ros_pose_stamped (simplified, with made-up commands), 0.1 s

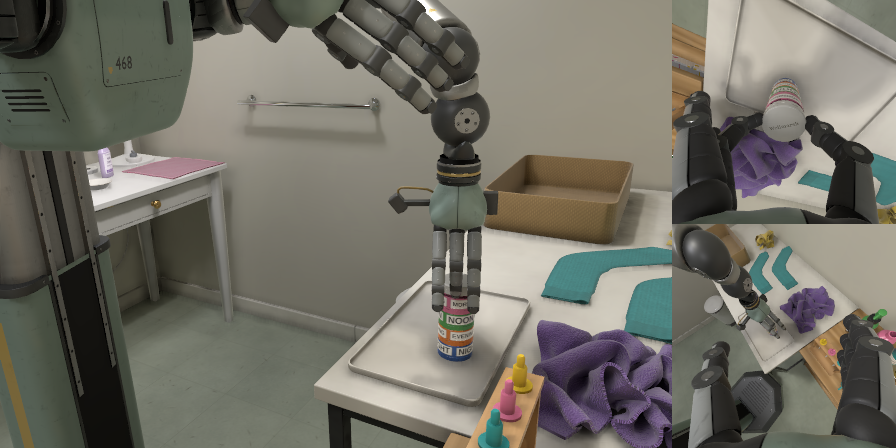R 498 -180 444, 50 56 -66, 68 -73 -10, 126, tips 0 -75 145, 23 74 147, 0 74 147, -23 74 147. L 562 44 129, 1 -2 -100, -4 100 -2, 44, tips 0 32 144, 23 -86 142, 0 -30 146, -23 -84 142. Camera 584 -709 473, -24 91 -33, 97 24 -4
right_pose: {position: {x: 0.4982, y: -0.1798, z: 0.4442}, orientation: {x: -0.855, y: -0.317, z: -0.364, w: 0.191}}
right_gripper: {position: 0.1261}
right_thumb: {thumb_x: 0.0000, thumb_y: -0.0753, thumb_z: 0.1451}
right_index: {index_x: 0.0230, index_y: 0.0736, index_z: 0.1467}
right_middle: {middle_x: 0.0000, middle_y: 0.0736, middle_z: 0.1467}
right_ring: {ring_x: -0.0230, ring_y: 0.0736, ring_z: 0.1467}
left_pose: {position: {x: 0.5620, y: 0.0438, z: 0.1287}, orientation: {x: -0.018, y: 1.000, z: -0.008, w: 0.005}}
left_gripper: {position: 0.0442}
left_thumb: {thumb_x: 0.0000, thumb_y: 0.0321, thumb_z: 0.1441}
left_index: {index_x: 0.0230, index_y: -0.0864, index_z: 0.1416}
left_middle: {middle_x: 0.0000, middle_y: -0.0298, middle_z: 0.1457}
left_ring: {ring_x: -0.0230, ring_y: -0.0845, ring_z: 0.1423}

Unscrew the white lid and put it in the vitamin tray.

right_pose: {position: {x: 0.4988, y: -0.1799, z: 0.4441}, orientation: {x: -0.855, y: -0.317, z: -0.363, w: 0.192}}
left_pose: {position: {x: 0.5624, y: 0.0437, z: 0.1244}, orientation: {x: -0.269, y: 0.963, z: -0.008, w: 0.002}}
left_gripper: {position: 0.0292}
left_thumb: {thumb_x: 0.0000, thumb_y: 0.0070, thumb_z: 0.1362}
left_index: {index_x: 0.0230, index_y: -0.0854, index_z: 0.1422}
left_middle: {middle_x: 0.0000, middle_y: 0.0077, middle_z: 0.1308}
left_ring: {ring_x: -0.0230, ring_y: -0.0818, ring_z: 0.1441}
